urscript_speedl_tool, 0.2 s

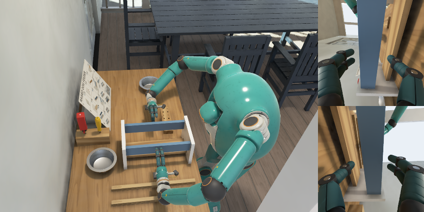R 13 1158 1105, 11 2 -99, 1 -100 -2, 77, tips 0 -47 145, 12 47 147, -12 47 147. L 39 1158 855, -14 1 99, 0 100 -1, 77, tips 0 48 146, 12 -47 147, -12 -46 146. Base. Camera 1283, 2 68 73, 100 -4 0

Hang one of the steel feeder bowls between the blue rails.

speedl(in_tool([0.015, 0.026, -0.168, 0.26, -0.11, 0.08]), a=5) # right
rq_move(142) # right
set_thumb([0.000, 0.020, 0.000]) # right
set_index([0.000, -0.027, 0.000]) # right
set_middle([0.000, -0.027, 0.000]) # right
speedl(in_tool([-0.093, -0.025, -0.084, -0.22, -0.11, -0.07]), a=5) # left
rq_move(142) # left
set_thumb([0.000, -0.020, 0.000]) # left
set_index([0.000, 0.027, 0.000]) # left
set_middle([0.000, 0.023, 0.000]) # left
set_base([0.000, 0.000, 0.00])
